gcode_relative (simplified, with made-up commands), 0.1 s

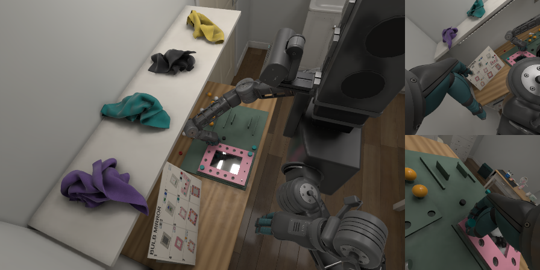R 483 -98 55, 1 0 -100, -91 -42 -1, 21, tips 15 29 125, 24 64 126, 7 65 126, -10 40 66. L 71 374 574, 0 0 -100, -100 0 0, 96, tips 15 12 123, 21 -106 124, 4 -106 125, -13 -107 122. Base. Camera 159 537 1250, 28 -47 -84, -93 -36 -11

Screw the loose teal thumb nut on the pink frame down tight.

T1 G91 G1 X0.1 Y0.3 Z-0.8 A0.5 B0.0 C-10.3 S4.9
T1 M100 (thumb) 0.9 4.3 0.1
T1 M100 (index) 0.1 3.2 0.0
T1 M100 (middle) -0.7 -3.8 0.4
